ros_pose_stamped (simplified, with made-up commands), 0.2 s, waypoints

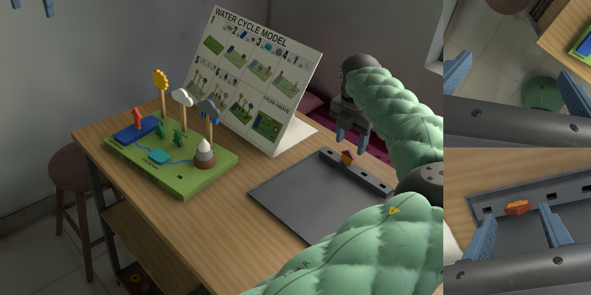R 1037 -310 92, 13 -5 -99, -38 -92 0, 54. L 875 523 337, 0 0 -100, 0 -100 0, 110. Camera 123 -431 776, 69 36 -63, 47 -88 0
right_pose: {position: {x: 1.0365, y: -0.3102, z: 0.0917}, orientation: {x: 0.978, y: -0.195, z: 0.068, w: 0.014}}
right_gripper: {position: 0.0545}
left_pose: {position: {x: 0.8750, y: 0.5226, z: 0.3366}, orientation: {x: -1.000, y: 0.000, z: 0.001, w: 0.000}}
left_gripper: {position: 0.1100}

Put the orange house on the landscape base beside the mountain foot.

right_pose: {position: {x: 1.0370, y: -0.3110, z: 0.0725}, orientation: {x: 0.978, y: -0.195, z: 0.068, w: 0.014}}
left_pose: {position: {x: 0.8752, y: 0.5224, z: 0.3366}, orientation: {x: -1.000, y: 0.000, z: 0.001, w: 0.000}}
